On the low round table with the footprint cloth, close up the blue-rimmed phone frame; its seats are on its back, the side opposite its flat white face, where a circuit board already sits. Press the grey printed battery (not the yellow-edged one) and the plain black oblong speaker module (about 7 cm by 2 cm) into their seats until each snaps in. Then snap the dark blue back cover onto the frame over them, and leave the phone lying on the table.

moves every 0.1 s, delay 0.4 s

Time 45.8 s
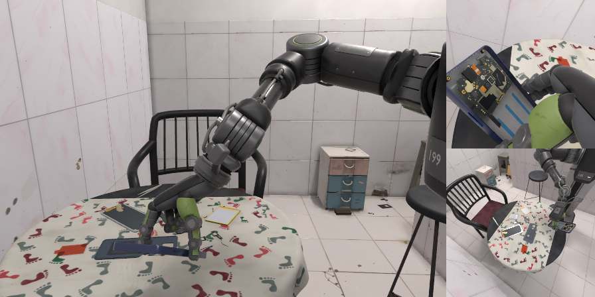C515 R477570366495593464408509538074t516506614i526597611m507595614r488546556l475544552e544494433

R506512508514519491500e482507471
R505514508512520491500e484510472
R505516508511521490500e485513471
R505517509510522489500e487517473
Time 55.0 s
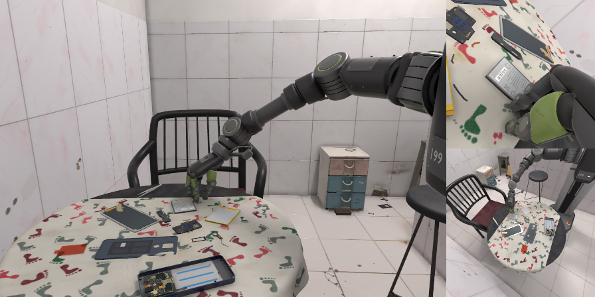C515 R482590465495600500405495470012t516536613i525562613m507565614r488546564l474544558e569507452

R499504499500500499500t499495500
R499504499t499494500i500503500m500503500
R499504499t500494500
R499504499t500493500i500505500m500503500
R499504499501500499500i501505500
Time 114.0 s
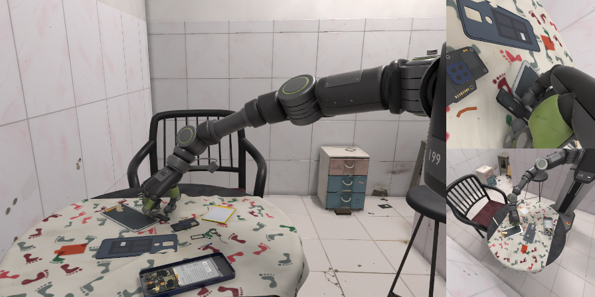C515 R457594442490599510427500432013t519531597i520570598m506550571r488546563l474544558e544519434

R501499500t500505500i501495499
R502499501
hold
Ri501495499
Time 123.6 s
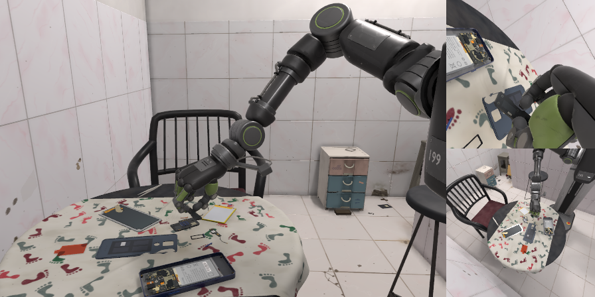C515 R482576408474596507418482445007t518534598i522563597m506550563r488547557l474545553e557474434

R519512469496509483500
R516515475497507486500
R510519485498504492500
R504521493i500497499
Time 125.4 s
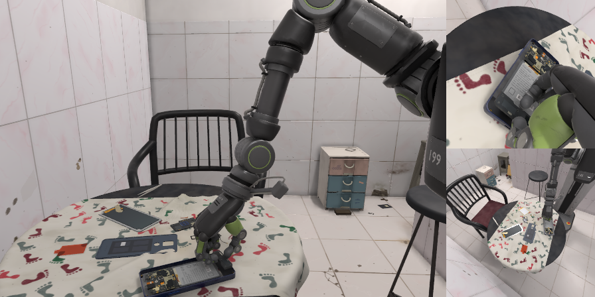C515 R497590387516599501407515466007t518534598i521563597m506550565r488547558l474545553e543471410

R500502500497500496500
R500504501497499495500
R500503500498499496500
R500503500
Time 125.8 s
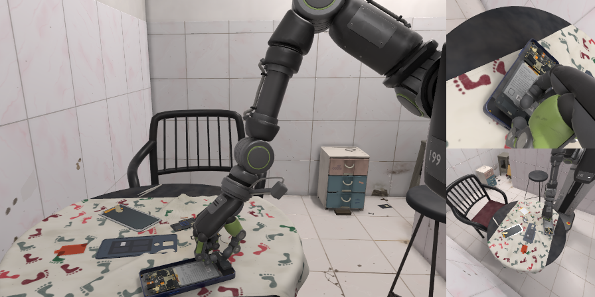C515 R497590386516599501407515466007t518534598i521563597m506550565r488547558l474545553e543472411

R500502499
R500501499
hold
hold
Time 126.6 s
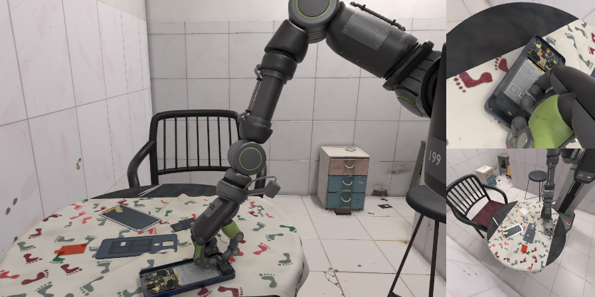C515 R497592387522598497408519465007t518534598i521563597m506550565r488547558l474545553e543475416

Rt500497500i500503500
Rt500498500i500504501m500500502r500500502l500500501
Rt500500499m500500504r500499504l500499502
Ri499502500m500500504l500499503
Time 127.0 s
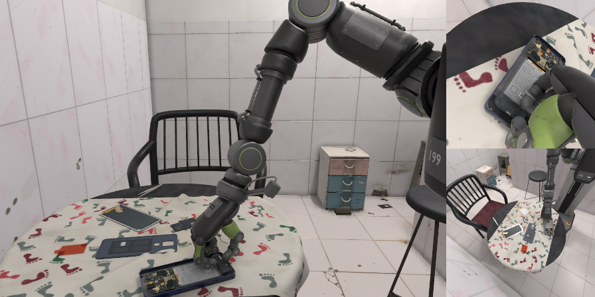C515 R497592387522598497408519465008t518533598i521564597m506550565r488547558l474545553e542475416

Rt500501500m500500503r500500503l500500503
Ri499501500m500500502r500500502
Rl500500502
Rr500500501
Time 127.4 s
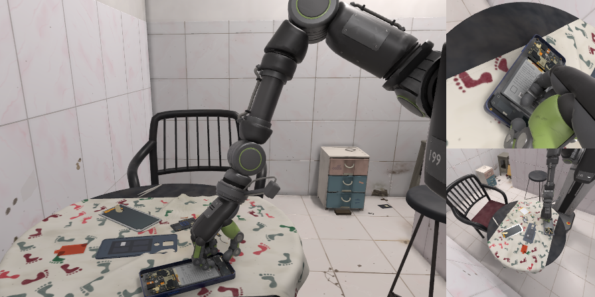C515 R497592387522598497408519465011t518532597i521568598m506550568r488546561l474544555e542475416

R501497499m500500501
R501495499
R500491500
R500486500
R500482500
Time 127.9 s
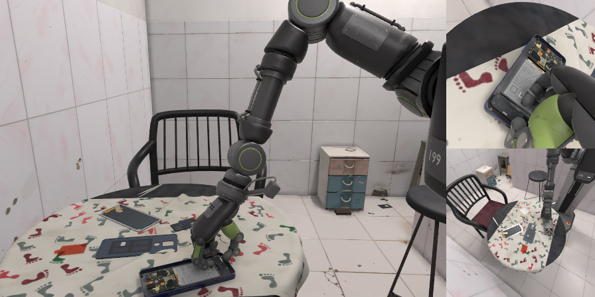C515 R497592387522598497408519465011t518533598i521568598m506550570r488546563l474544558e543475416

R501479499
R501483499
hold
hold
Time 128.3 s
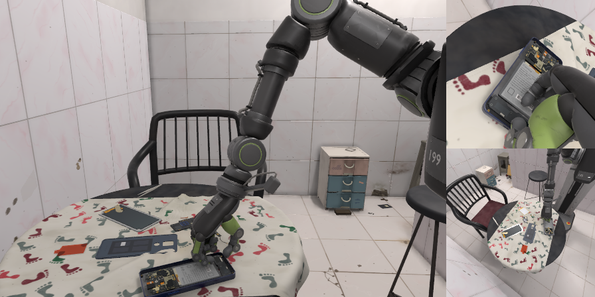C515 R497588387521598497408519465011t518533598i521569598m506550571r488546563l474544558e545472416

hold
R500499499
Rt510504502i500507503m500501505r500500501
Rt529518500i500526507m499510525r500500513l500500505
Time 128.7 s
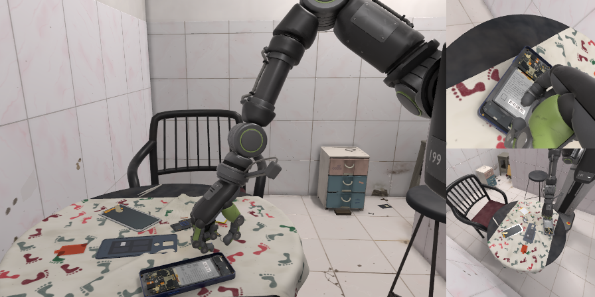C515 R497583387522598497408519465011t518533598i521569598m506550571r488546563l474544558e548469416

Rt539533491i501547501m498545540r497522538l497506522
Rt533546478i507552488m498580522r494563537l489535534
Rt510548470i507538483m500581496r494581515l483562518
Rt493535477i507519487r496569488l486562499
Rt488519488i503504497m501513492r500528487l494539487
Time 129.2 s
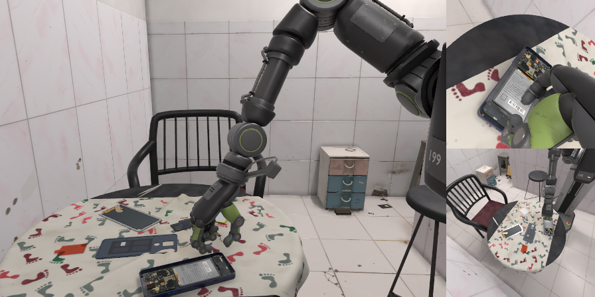C515 R497583387522598497408519465012t536540600i520583604m506552586r488545570l474543561e548469416

Rt492504499i499490509m500496503r500507494l499512492
Rt496490507i493467521m499463517r501481511l500497502
Rt491477511i492442522m500429502r503446510l505468512
Rt482467509i496434511m501426476r505424484l513441497
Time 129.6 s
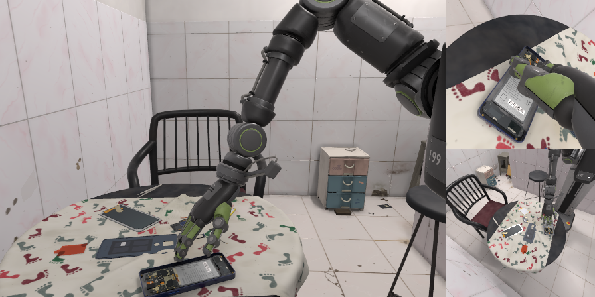C515 R497583387522598497408519465027t558590571i527630589m505637595r482626594l458604585e548469416

Rt473464501m502449464r505438464l514442476
Rt478472499i501475497r503470461l506464467
Rt487485496r501493479l504489479
Rt491492496i499501500m500498494l503499491
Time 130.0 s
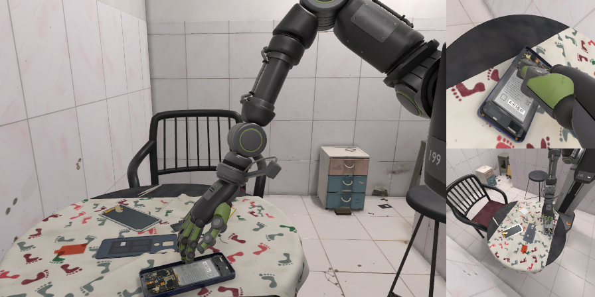C515 R497583387522598497408519465000t549580578i520591612m505584609r484593606l461592590e548469416

R501500499499499502500t492496495m500499495r500500497l502500496
R502503499499496510500t496498497i500499500
R504506500498493519500t498500499i500497499
R505507499497491524500t498500499i500498499
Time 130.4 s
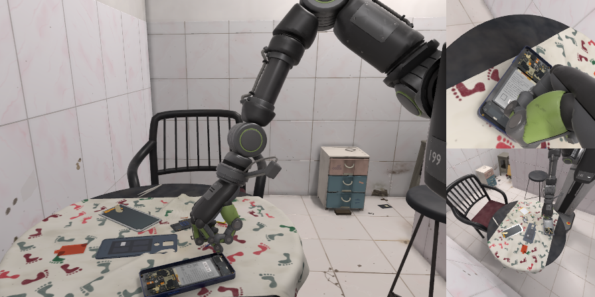C515 R497583387522598497408519465000t531549580i520555611m506551575r488546566l472543561e548469416

R505508499497491523500i500498500
R504511499498494515500i500499500
R502513499i500499500
R500511499500500502500
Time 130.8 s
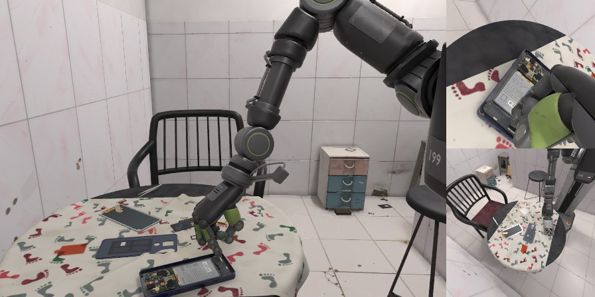C515 R497585387506600496409503459000t524547576i521554610m506550571r488546564l473544558e548472421

R500509499500500501500i500499500
R500507499
R501509500i500501500
R501509500
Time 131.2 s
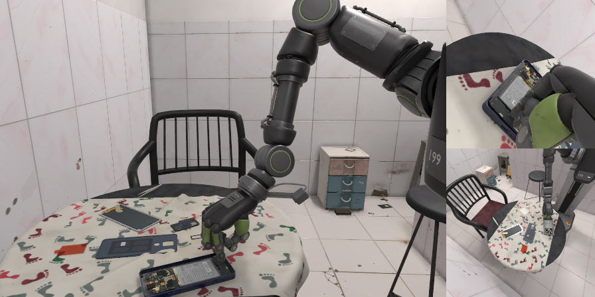C515 R498589387488599493413486453000t522547575i521553610m506550570r488546564l473544558e546478425

hold
R501503500
R502497500
R501489499i499503501
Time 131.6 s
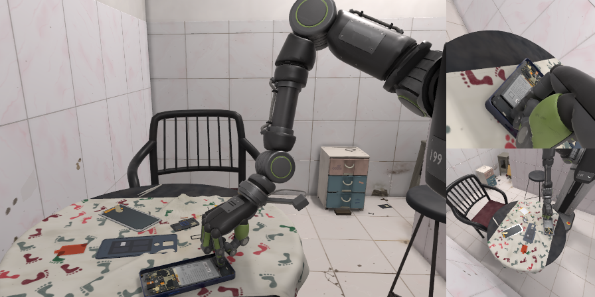C515 R497590386486599493413484453000t522546575i521551609m506550570r488546564l473544558e546479425

R501481499
R501476499
R500478499i500499500
R500486499i500499500
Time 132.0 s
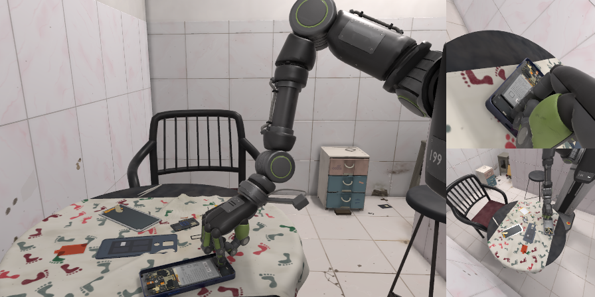C515 R498590387488599493413486453000t522546575i521552609m506550570r488546564l473544558e547477425

hold
hold
hold
Rt501500502i500502501
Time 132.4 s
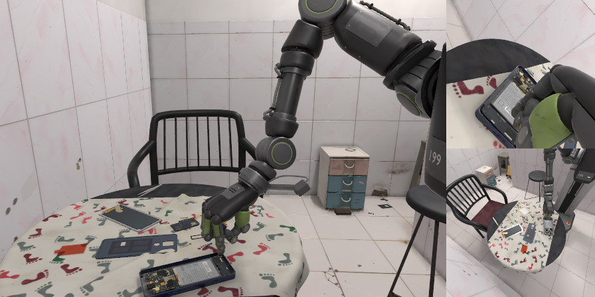C515 R498582386487599493413486453000t522546575i521553610m506550570r488546564l473544558e551471425

Rt499498512i498514503
Rt497482532i497530503
Rt494461536i497540499
Rt495455526i498535496
Rl501500500
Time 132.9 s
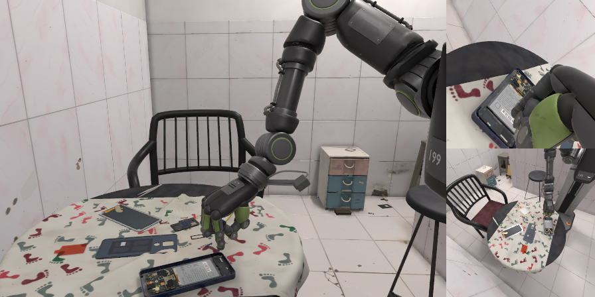C515 R498581386488599493413486453000t523546576i521554610m506550570r488546564l473544558e552471425

hold
Rt500492499
hold
R497498501499506501500t500504500i500494502
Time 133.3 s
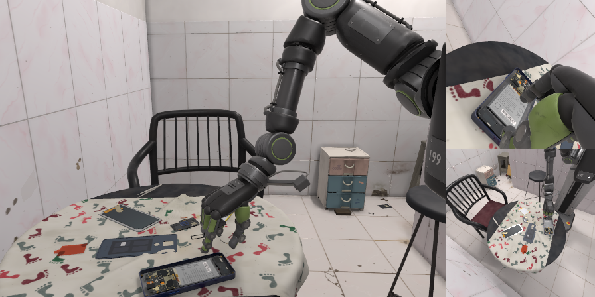C515 R498581386488599493413486453045t517510614i517593611m506550570r488546564l474544558e552471425

R491497503498516502500t500511500i500489503
R487496505497524503500t500511500i500489503
R485496505496527503500t500510499i500489502
R485496506496527503500t500510500i500489502
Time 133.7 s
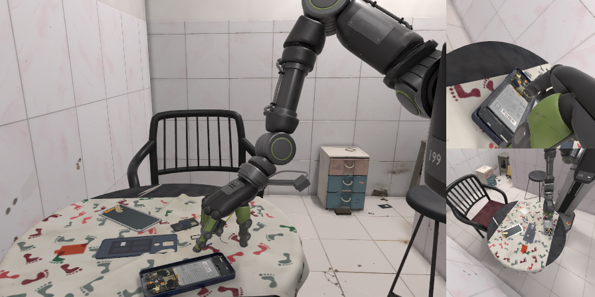C515 R498581386488599493413486453060t517498613i517600609m506550570r488546564l474544558e551471424

R485497506496528503500t499510500i500489501
R485497506496528503500t499510500i500491501
R485497505496528503500t500508500i501493500
R485498505496527502500t500507500i500495500
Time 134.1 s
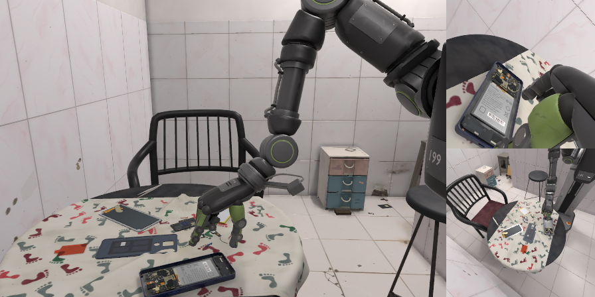C515 R492580389482598493403481483041t517511613i517587612m506550570r488546564l474544558e547469415

R485498505495527502500t500509500e492504481
R484499506495528501500t500504500i500498500e492505484
R485501506495528500500t500504500i500497500
R484502506495528500500t501504499i501496500
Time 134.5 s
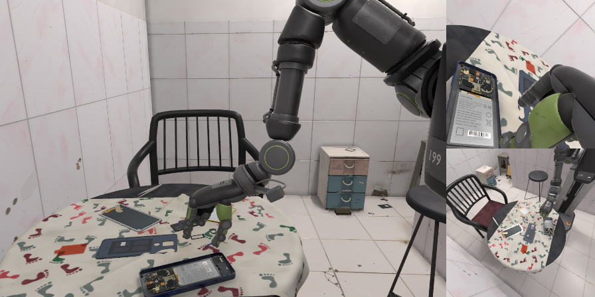C515 R486579391476597495405478520025t516521614i518575613m506550570r488546564l474544558e543469405

R485503506494527500500t502516495i502485498m500500498r500500498l500500499
R485503506493527500500t500505499i500496500m500501500r500499500l500501500
R485504506493527499500t499498501i499503500m500500501r500500501
R485504505493527499500i499508501r500500501l500500501
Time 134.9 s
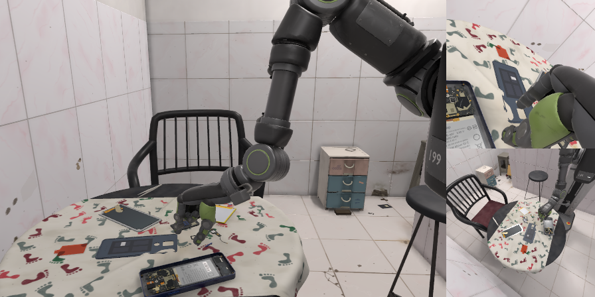C515 R480579393474597497419480555018t516527614i518572613m506550570r488546564l474544558e540471399

R485505506493527498500
R486506506492526498500
R486506506492526498500
R488507505494522499500
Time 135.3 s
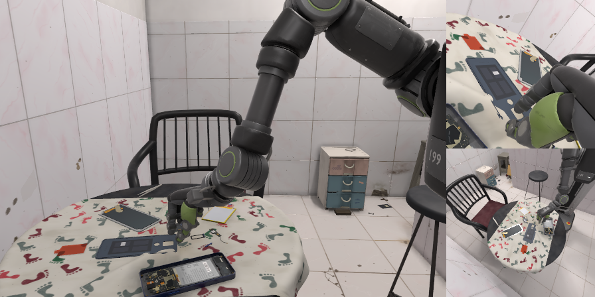C515 R473581396474597498444487582009t516533613i519566613m506550570r488546564l474544558e537476396

R492508503496515499500
R496510502498509500500
R498511500
R500510499
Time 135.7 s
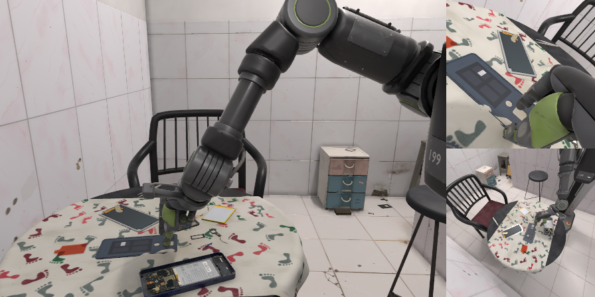C515 R468583398476597497476497597015t516530614i518571613m506550571r488546564l474544558e533484398

hold
hold
hold
R500502500498499500500
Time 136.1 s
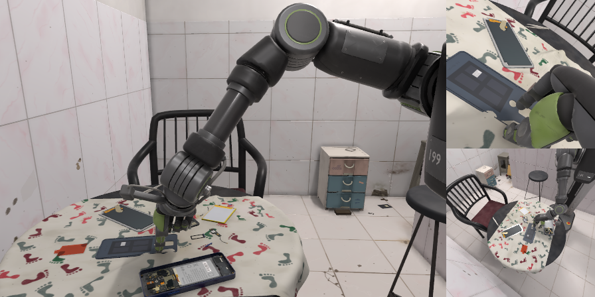C515 R466588399476597497487500599015t516530614i518571613m506550571r488546564l474544558e531489398

R500505500497499500500
R501507500
R501506500499500500500t501498500i500502500
hold
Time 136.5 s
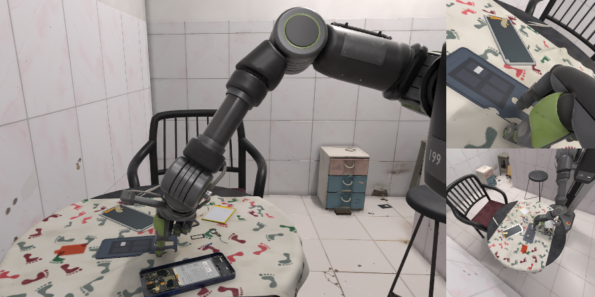C515 R466589399476597496487501599015t516530614i518571613m506550571r488546564l474544558e531490398

R501503501
R500503502t500496500i499503500
Rt500497500i499503500
R500503502t500495500i499505500
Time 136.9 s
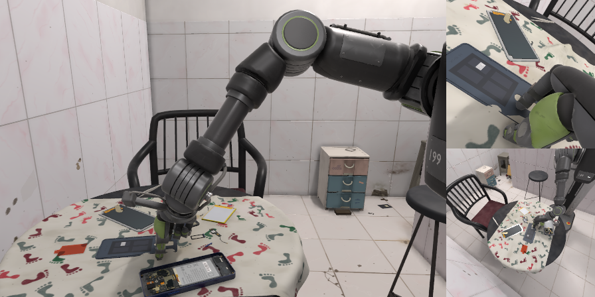C515 R466590399476597494486503599015t516529613i518571613m506550571r488546564l474544558e531491399

Rt501497500i500504500
R500503502t501494500i499508500
R500503502t501497500i499507500
Rt501493501i499511500
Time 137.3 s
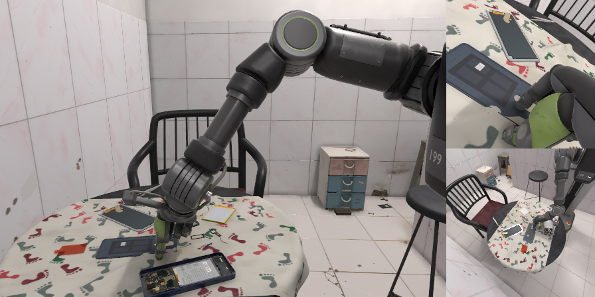C515 R466591399476597494486503599017t516527613i518571613m506550571r488546564l474544558e531491399

R501503503t500498500i499511499
Ri499511499
Rt499501500i499508499
hold
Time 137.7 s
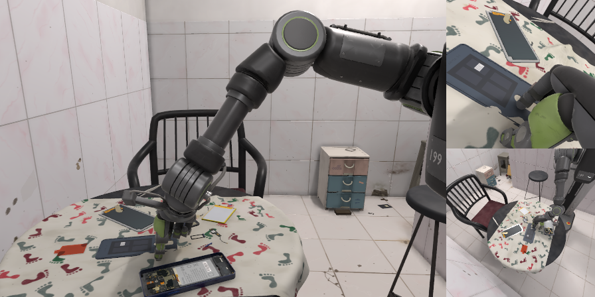C515 R465591400476597494486503599023t517522613i518574613m506550571r488546564l474544558e531491399

Rt499503500
hold
Rt498504500i499504500
R501500501
R501497501t498505500i499502500
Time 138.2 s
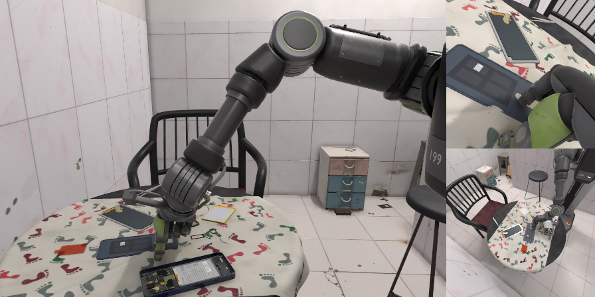C515 R465591400476597493486503599029t517520614i517580613m506550571r488546564l474544558e531491400

R500494501501498499500t500506499i501494500
R498493500500494499500t501505500i501490501
R495494499500489499500t501504500i501489500
R493496499500485499500
R491498499501482499500t500499500i500501500
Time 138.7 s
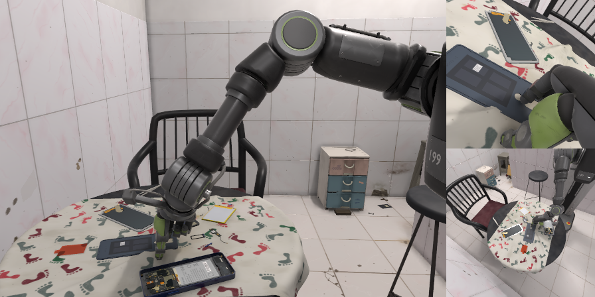C515 R465590401477597494486503599026t515524613i517582613m506550571r488546564l474544558e531490400

R491498499500481499500t501512496i501490499m500500498r500500499l500500499
R491498499500481499500t500502500i500503500m500500499r501500500
R491498499500482499500i500499500r501500500
R492499499500483499500m500500501r500500501
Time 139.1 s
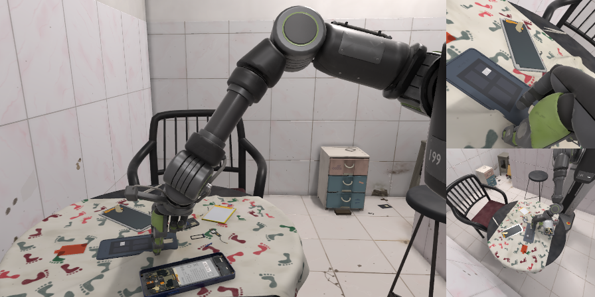C515 R463589401480597490468503595017t516527613i518571613m506550571r488546564l474544558e532488402

R492499499500485500500
R494501500500489500500r499500500
R497503499500494500500
R500504499
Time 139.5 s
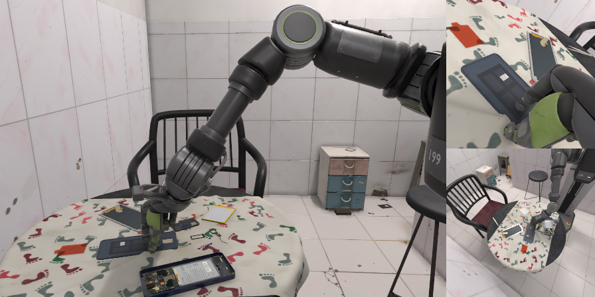C515 R459588400485598485446504584014t516530613i518569613m506550570r489546564l474544558e533488405

hold
hold
hold
R500501499
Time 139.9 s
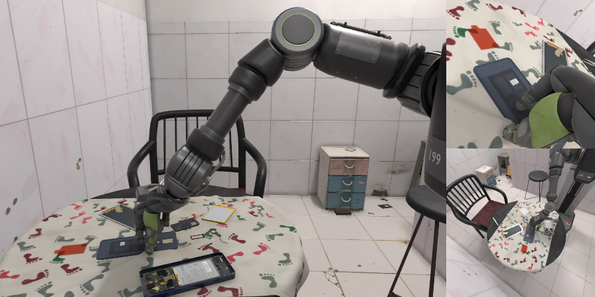C515 R458590400486598484437504578014t516529613i518570613m506550571r488546564l474544558e533489406

R500503499
R500505499
R501505500t500498500i500503500
R501504500
R500504501
